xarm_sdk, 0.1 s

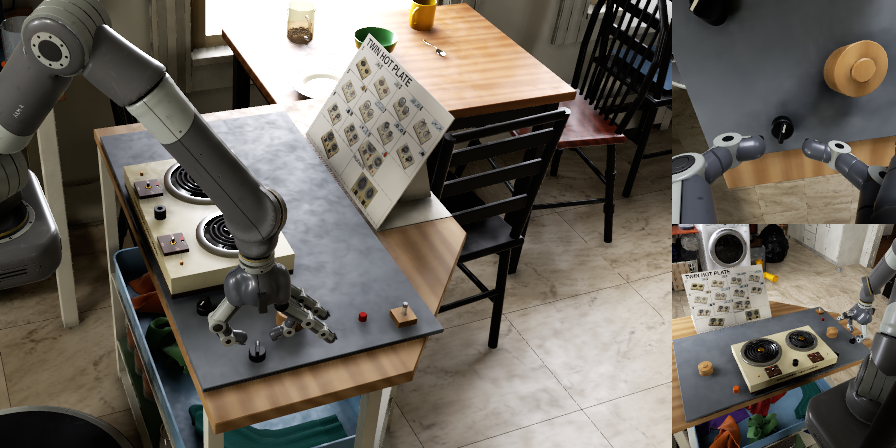R 440 -335 915, 4 -2 -100, 97 -24 5, 38, tips 0 -32 158, 30 125 157, 0 30 160, -30 124 157. Base. Camera -41 -1405 2050, 40 70 -59, 89 -45 8
arm.set_servo_cartesian([440.2, -335.2, 915.5, 177.4, 0.3, 76.3])
arm.set_gripper_position(214)
arm.move_thumb(0.0, -31.9, 157.7)
arm.move_index(30.3, 124.8, 156.7)
arm.move_middle(0.0, 29.8, 159.9)
arm.move_ring(-30.3, 124.5, 156.9)
base.move(0.0, 0.0, 0.0)

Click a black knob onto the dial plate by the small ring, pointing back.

arm.set_servo_cartesian([440.3, -335.2, 910.4, 177.4, 0.3, 76.3])
arm.move_thumb(0.0, -31.6, 157.6)
arm.move_index(30.3, 124.9, 156.6)
arm.move_middle(0.0, 29.7, 160.0)
arm.move_ring(-30.3, 124.8, 156.6)
